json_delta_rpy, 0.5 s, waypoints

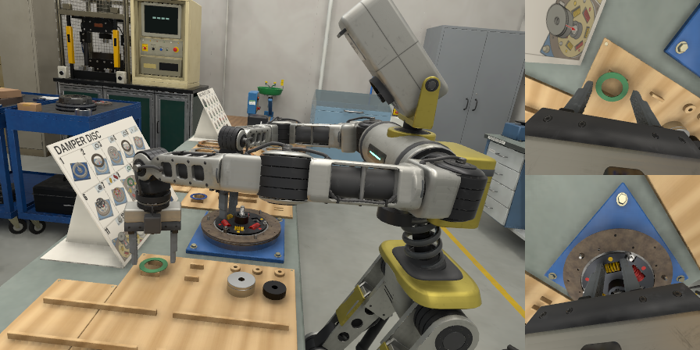R 449 -121 48, 0 0 -100, -58 -81 0, 29. L 593 107 33, 0 0 -100, -98 -19 0, 68. Base. Camera 412 813 457, -5 -95 -30, -100 3 8

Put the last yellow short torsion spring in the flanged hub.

{"right": {"position": {"x": -34.1, "y": -46.4, "z": 20.7}, "rotation": {"roll": 0.3, "pitch": 0.3, "yaw": -12.2}, "grip": 0.35}, "left": {"position": {"x": -0.2, "y": -0.1, "z": 0.0}}, "base": {"forward": 0.4, "left": 0.0, "turn_left": 0.0}}
